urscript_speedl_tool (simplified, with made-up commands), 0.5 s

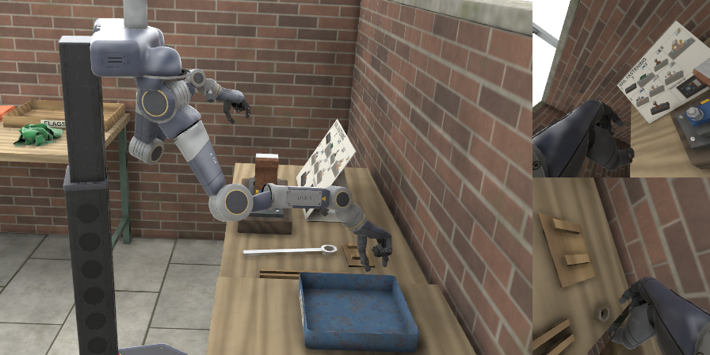R 345 763 1351, 19 93 -33, 87 0 49, 27, tips 15 18 124, 15 76 125, 6 44 74, -10 40 66, -22 39 60. L -76 528 2006, 26 91 31, -92 34 -21, 26, tips 15 -18 124, 15 -75 125, 6 -44 74, -10 -40 66, -21 -39 60. Base. Camera 820, 2 36 93, 100 -5 0

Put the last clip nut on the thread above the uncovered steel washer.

right: speedl(in_tool([0.021, -0.002, 0.053, 0.00, 0.00, -0.02]), a=5)
right: rq_move(182)
right: set_thumb([0.000, 0.000, 0.000])
right: set_index([0.000, 0.000, 0.000])
right: set_middle([0.000, 0.000, 0.000])
right: set_ring([0.000, 0.000, 0.000])
right: set_little([0.000, 0.000, 0.000])
left: speedl(in_tool([0.000, 0.000, 0.000, 0.00, 0.00, 0.00]), a=5)
left: rq_move(184)
left: set_thumb([0.000, 0.000, 0.000])
left: set_index([0.000, 0.000, 0.000])
left: set_middle([0.000, 0.000, 0.000])
left: set_ring([0.000, 0.000, 0.000])
left: set_little([0.000, 0.000, 0.000])
set_base([0.000, 0.000, 0.000])
